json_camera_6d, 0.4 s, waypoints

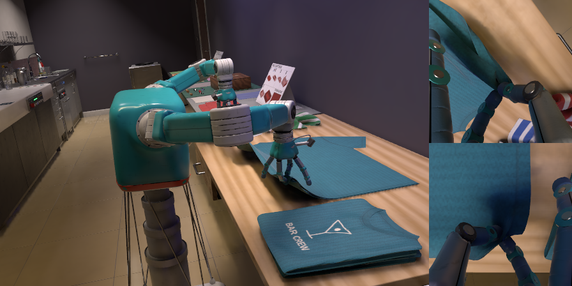R 220 111 1198, 10 95 29, -57 30 -77, 0, tips 0 -6 120, 76 0 122, 0 6 118, -75 0 122. L 59 -112 1664, 10 95 30, -98 15 -15, 0, tips 0 6 121, 83 0 119, 0 -6 121, -75 0 122. Base. Camera 1357, -11 -95 -29
{"right": {"position": [0.220, 0.111, 1.198], "rotation": [0.818, 0.087, -0.569, -0.566, 0.299, -0.768], "gripper": 0.000, "thumb": [0.000, -0.006, 0.120], "index": [0.076, 0.000, 0.122], "middle": [0.000, 0.006, 0.118], "ring": [-0.075, 0.000, 0.122]}, "left": {"position": [0.059, -0.112, 1.664], "rotation": [0.184, 0.275, -0.944, -0.978, 0.149, -0.147], "gripper": 0.000, "thumb": [0.000, 0.006, 0.121], "index": [0.083, 0.000, 0.119], "middle": [0.000, -0.006, 0.121], "ring": [-0.075, 0.000, 0.122]}, "base": [0.000, 0.000, 0.000]}

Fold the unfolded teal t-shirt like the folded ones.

{"right": {"position": [0.220, 0.112, 1.198], "rotation": [0.818, 0.087, -0.569, -0.566, 0.298, -0.769], "gripper": 0.000, "thumb": [0.000, 0.015, 0.103], "index": [0.076, 0.000, 0.121], "middle": [0.000, -0.023, 0.093], "ring": [-0.075, 0.000, 0.122]}, "left": {"position": [0.059, -0.112, 1.664], "rotation": [0.183, 0.276, -0.944, -0.978, 0.149, -0.147], "gripper": 0.000, "thumb": [0.000, -0.018, 0.101], "index": [0.085, 0.000, 0.118], "middle": [0.000, 0.027, 0.089], "ring": [-0.075, 0.000, 0.121]}, "base": [-0.033, 0.000, 0.000]}
